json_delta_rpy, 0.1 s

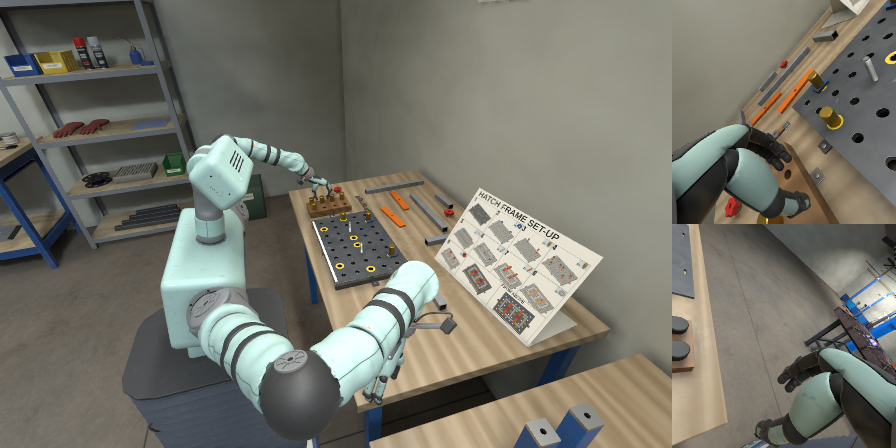R 361 -379 170, 0 0 -100, -82 -58 0, 45, tips 12 10 104, 18 68 105, 3 68 106. L 443 565 79, 1 1 -100, -100 -1 -1, 37, tips 12 -14 105, 18 -64 105, 3 -64 105. Base. Camera 213 -698 762, 19 82 -54, 97 -25 -5

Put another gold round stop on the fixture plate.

{"right": {"grip": 0.57}, "left": {"position": {"x": -10.3, "y": 12.3, "z": -3.3}, "rotation": {"roll": -0.2, "pitch": 0.1, "yaw": 0.1}}}
